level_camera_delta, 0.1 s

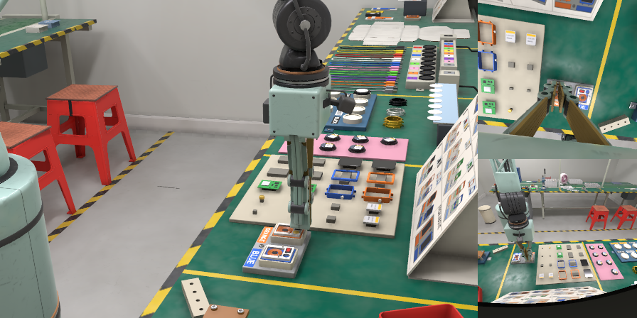R 89 511 1009, 0 100 0, -28 0 -96, 6. Camera 1371, -1 37 93, 100 4 0

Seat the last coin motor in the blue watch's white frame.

R494488517500500499512
